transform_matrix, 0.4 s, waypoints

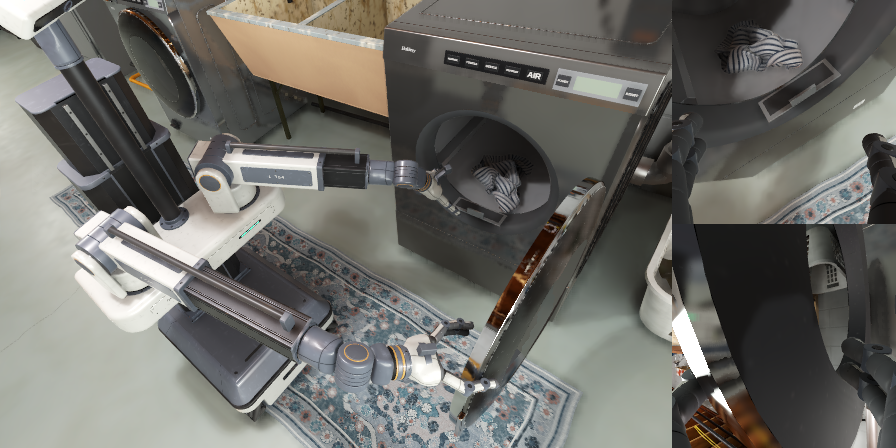R 858 125 735, 58 74 -35, -79 61 -2, 95, tips 0 -57 145, 12 55 147, -12 55 147. L 514 610 592, 14 65 -74, 81 -51 -29, 126, tips 0 75 146, 12 -75 147, -12 -74 146. Camera 970 -224 1504, -53 43 -73, 75 64 -16
right matrix: -0.194 -0.789 0.582 0.858 -0.287 0.613 0.736 0.125 -0.938 -0.024 -0.346 0.735; gripper: 0.095; thumb: 0.000 -0.057 0.145; index: 0.012 0.055 0.147; middle: -0.012 0.055 0.147
left matrix: 0.574 0.807 0.143 0.514 0.559 -0.513 0.652 0.610 0.599 -0.294 -0.745 0.592; gripper: 0.126; thumb: 0.000 0.075 0.146; index: 0.012 -0.075 0.147; middle: -0.012 -0.074 0.146

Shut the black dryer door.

right matrix: -0.216 -0.844 0.491 0.804 -0.292 0.536 0.792 0.126 -0.932 0.027 -0.362 0.737
left matrix: 0.544 0.820 0.179 0.463 0.660 -0.550 0.512 0.586 0.518 -0.160 -0.840 0.677; index: 0.012 -0.074 0.147; middle: -0.012 -0.074 0.147
